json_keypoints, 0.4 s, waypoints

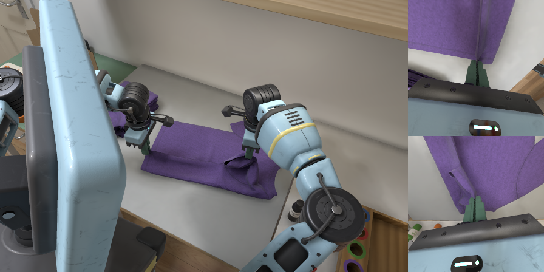R 587 -230 96, 0 0 -100, 99 13 0, 2. L 502 81 56, 0 -1 -100, -99 -12 0, 3. Base. Camera 55 -296 743, 62 25 -74, 39 -92 2
{"right": {"points": [587.9, -230.8, 216.0, 576.3, -231.7, 96.1, 598.4, -228.7, 96.0]}, "left": {"points": [501.9, 81.6, 175.9, 490.9, 79.6, 55.9, 513.6, 82.3, 55.9]}, "base": [0.0, 0.0, 0.000]}

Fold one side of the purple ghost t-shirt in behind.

{"right": {"points": [612.1, -226.4, 191.6, 601.6, -228.2, 71.6, 621.4, -225.5, 71.5]}, "left": {"points": [512.4, 82.8, 166.6, 500.3, 80.6, 46.5, 525.5, 83.7, 46.6]}}
